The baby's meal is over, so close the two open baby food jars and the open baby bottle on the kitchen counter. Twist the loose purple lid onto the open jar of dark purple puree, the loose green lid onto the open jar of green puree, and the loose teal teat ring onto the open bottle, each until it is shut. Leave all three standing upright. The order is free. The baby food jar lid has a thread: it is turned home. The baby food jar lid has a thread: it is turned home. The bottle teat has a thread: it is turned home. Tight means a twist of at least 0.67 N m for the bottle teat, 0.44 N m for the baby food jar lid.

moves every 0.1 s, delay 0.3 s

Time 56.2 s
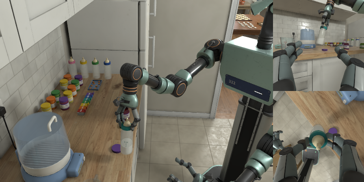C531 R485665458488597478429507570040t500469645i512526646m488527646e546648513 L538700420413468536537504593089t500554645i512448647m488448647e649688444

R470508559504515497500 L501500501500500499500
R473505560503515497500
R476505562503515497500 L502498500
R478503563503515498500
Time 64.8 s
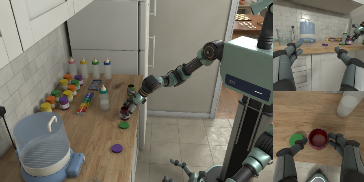C531 R484700527436577497495500600055t500462645i512533646m488534647e566679590 L535703422410474536537502593089t500554645i512448647m488448647e648688444

Rt500509498i500492499m500493499
Rt500518495i500485497m500486496
Rt500525493i500481496m500481495
hold
Rt500525493i500481495m500481495
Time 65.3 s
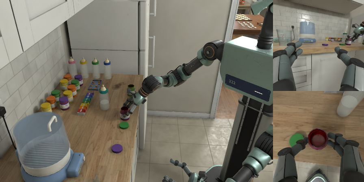C531 R484700527436577497495500600049t500465645i512531646m488531647e566679590 L535703422410474536537502593089t500554645i512448647m488448647e648687444

R501497500t500524493
R501489500
R501481499
R504476494500497500500
R508475485500494500500
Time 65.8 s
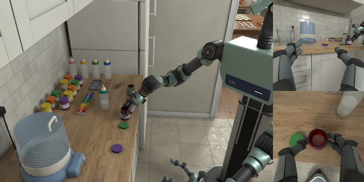C531 R484700527436577497495500600046t500467645i512530646m488530646e566679590 L535703422410474536537502593089t500554645i512448647m488448647e648688444

R513480471500488500500
R517487457499483500500
R521490446499478500500
R524491438499475500500
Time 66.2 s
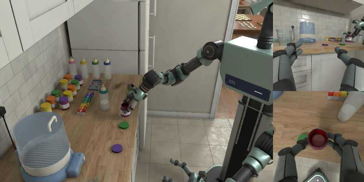C531 R485691523436577493489500599046t500467645i512530646m488530646e563677589 L535703422410474536537502593089t500554645i512448647m488448647e648688444

R526493435499474500500
R526495433498473499500
R525497436498473500500
R525499437498473500500
